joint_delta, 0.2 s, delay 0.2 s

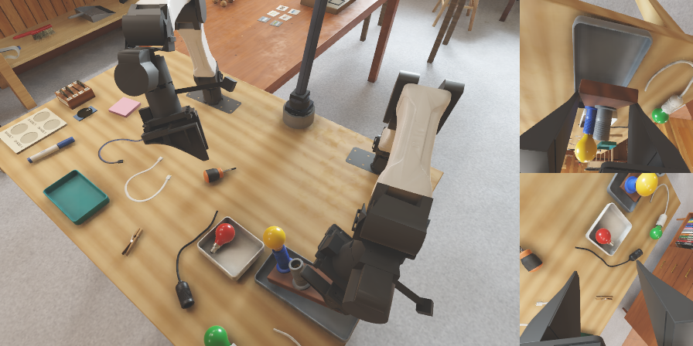R joints 29 20 68 66 75 76, 410 -11 215, 26 43 -86, 62 61 49, 75. L joints -9 33 68 80 67 -102, 480 342 90, 4 -38 -92, 100 -3 6, 64. Camera 733 351 696, -53 -37 -77, -54 84 -3

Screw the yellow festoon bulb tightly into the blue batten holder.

L495543493499477487490
